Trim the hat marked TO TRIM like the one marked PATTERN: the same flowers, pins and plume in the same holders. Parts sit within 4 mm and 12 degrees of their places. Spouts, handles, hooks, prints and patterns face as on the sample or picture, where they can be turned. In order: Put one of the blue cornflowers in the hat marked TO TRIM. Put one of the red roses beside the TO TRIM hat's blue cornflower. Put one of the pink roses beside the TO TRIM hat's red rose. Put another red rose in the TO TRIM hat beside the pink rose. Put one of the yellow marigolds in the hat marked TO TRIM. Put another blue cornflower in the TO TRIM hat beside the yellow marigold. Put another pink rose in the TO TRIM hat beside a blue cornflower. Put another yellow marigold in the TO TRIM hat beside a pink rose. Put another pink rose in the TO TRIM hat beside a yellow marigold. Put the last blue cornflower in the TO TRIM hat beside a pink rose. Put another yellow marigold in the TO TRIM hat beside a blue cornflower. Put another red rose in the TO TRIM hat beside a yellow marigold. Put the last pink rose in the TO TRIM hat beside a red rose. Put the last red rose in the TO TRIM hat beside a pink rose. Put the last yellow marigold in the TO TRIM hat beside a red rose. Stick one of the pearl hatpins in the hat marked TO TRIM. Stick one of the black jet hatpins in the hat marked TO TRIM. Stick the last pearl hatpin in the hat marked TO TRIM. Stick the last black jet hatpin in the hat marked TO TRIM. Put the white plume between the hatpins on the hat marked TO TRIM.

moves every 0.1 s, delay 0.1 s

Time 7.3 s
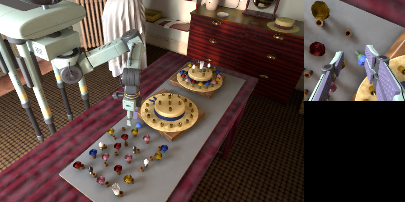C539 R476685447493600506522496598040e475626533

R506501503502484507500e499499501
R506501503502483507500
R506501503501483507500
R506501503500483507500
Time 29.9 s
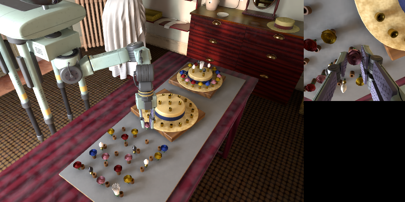C539 R495679439504599483598500522024e478640536

R502487540500497501500
R502490539501497501500
R502493533501497500500
R502497527e489500521
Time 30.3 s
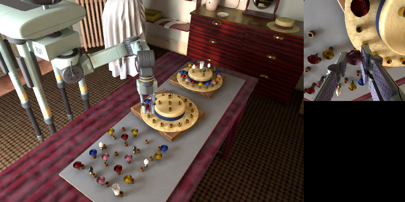C539 R496674454504599484597500526024e473640547

R501501518500498500500e492500514
R501504510e495500508
Re498500503
hold
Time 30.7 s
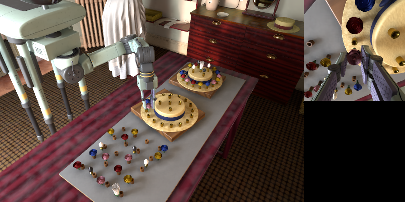C539 R496675461505599484596500528024e469640554

hold
R500506500
R500513499
R500515499
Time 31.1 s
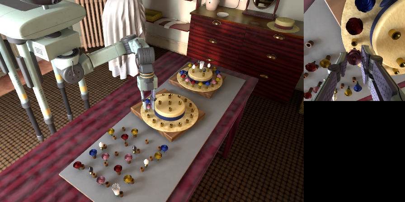C539 R496677461505599484596500528024e469642555

R500514500
R500511500
R500508500
R500506500
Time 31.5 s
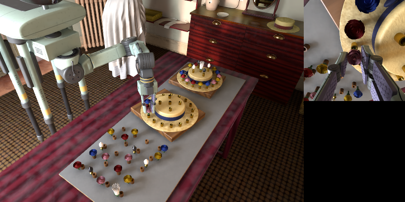C539 R496682461505599484596500528024e470645555

R500507500
R500506500
R500505500
R500503500
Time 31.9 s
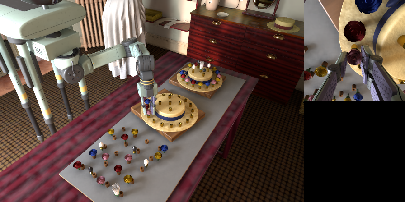C539 R496685461505599484596500528024e470646555

R500502500
hold
R500501500
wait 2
R500501500500500500514
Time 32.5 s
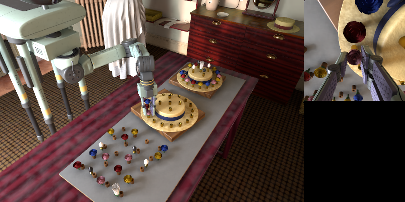C539 R496685461505599483596500528024e470647555

hold
hold
hold
hold
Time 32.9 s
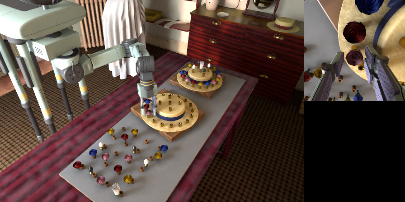C539 R496686461505598483596500528038e470647556

hold
R500498500
R500495500
R500489500500502500500
R499483500500505500500e500491498
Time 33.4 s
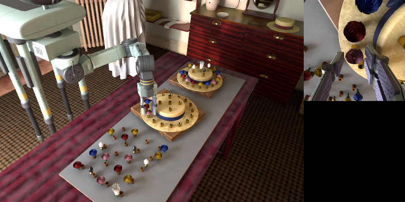C539 R496684461505599483596500528038e470646555

R496481495500510500500e502491495
R490483488500514500500e505492489
R484489482500517500500e508496484
R481496479500517500500e509499483
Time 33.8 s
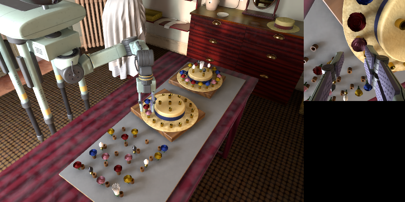C539 R492676456502598483600500508038e472642551

R480500477500518500500e510501481
R480503477500518500500e510504480
R481505477500517500500e509503480
R481505477500517500500
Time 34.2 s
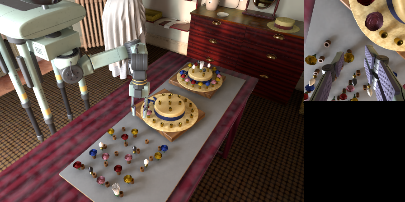C539 R485677447498599483599500484038e475643545

R481505478500517500500
R480506478500517501500
R481507478500517501500
R482507479500517500500e507504476
